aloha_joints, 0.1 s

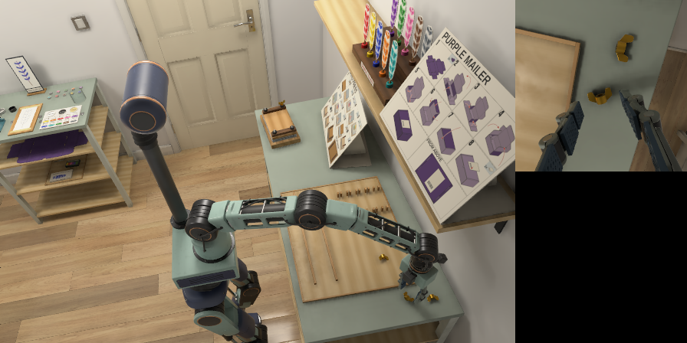R joints 18 69 -5 47 5 64 132, 667 -232 59, 0 0 -100, 44 -90 0, 55. Torso joints 425. Base. Camera 220 -791 1399, 1 68 -73, 98 -14 -12
[0.314, 1.198, -0.090, 0.822, 0.093, 1.124, 2.297, 0.40, 0.425, 0.000, 0.000, 0.000]

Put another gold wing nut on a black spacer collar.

[0.310, 1.236, -0.094, 0.822, 0.101, 1.086, 2.313, 0.40, 0.425, 0.000, 0.000, 0.000]
